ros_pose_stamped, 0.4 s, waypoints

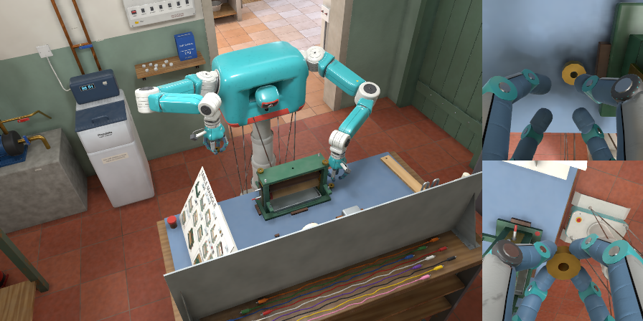R 398 -328 351, -1 -1 -100, -88 48 0, 20, tips 0 -16 123, 17 0 123, 0 18 123, -17 0 123. L 487 176 85, 0 0 -100, 71 -70 0, 31, tips 0 22 123, 22 0 123, 0 -22 123, -22 0 123. Base. Camera 1504 -506 1292, -72 18 -67, 31 95 -8
right_pose: {position: {x: 0.3978, y: -0.3280, z: 0.3507}, orientation: {x: 0.511, y: -0.859, z: 0.001, w: 0.007}}
right_gripper: {position: 0.0199}
right_thumb: {thumb_x: 0.0000, thumb_y: -0.0157, thumb_z: 0.1230}
right_index: {index_x: 0.0168, index_y: 0.0000, index_z: 0.1225}
right_middle: {middle_x: 0.0000, middle_y: 0.0176, middle_z: 0.1231}
right_ring: {ring_x: -0.0166, ring_y: 0.0000, ring_z: 0.1227}
left_pose: {position: {x: 0.4874, y: 0.1764, z: 0.0851}, orientation: {x: -0.923, y: -0.386, z: -0.002, w: 0.002}}
left_gripper: {position: 0.0311}
left_thumb: {thumb_x: 0.0000, thumb_y: 0.0225, thumb_z: 0.1232}
left_index: {index_x: 0.0218, index_y: 0.0000, index_z: 0.1230}
left_middle: {middle_x: 0.0000, middle_y: -0.0220, middle_z: 0.1227}
left_ring: {ring_x: -0.0217, ring_y: 0.0000, ring_z: 0.1230}
base: {forward: 0.0000, left: 0.0000, turn_left: 0.000}

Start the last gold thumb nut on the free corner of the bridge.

right_pose: {position: {x: 0.3966, y: -0.3289, z: 0.3514}, orientation: {x: 0.511, y: -0.859, z: 0.002, w: 0.006}}
right_gripper: {position: 0.0049}
right_thumb: {thumb_x: 0.0000, thumb_y: 0.0014, thumb_z: 0.1140}
right_index: {index_x: -0.0063, index_y: 0.0000, index_z: 0.1085}
right_middle: {middle_x: 0.0000, middle_y: -0.0077, middle_z: 0.1077}
right_ring: {ring_x: 0.0066, ring_y: 0.0000, ring_z: 0.1086}
left_pose: {position: {x: 0.4857, y: 0.1638, z: 0.0256}, orientation: {x: -0.923, y: -0.386, z: -0.003, w: -0.002}}
left_gripper: {position: 0.0315}
left_thumb: {thumb_x: 0.0000, thumb_y: 0.0219, thumb_z: 0.1226}
left_index: {index_x: 0.0225, index_y: 0.0000, index_z: 0.1228}
left_middle: {middle_x: 0.0000, middle_y: -0.0223, middle_z: 0.1228}
left_ring: {ring_x: -0.0221, ring_y: 0.0000, ring_z: 0.1231}
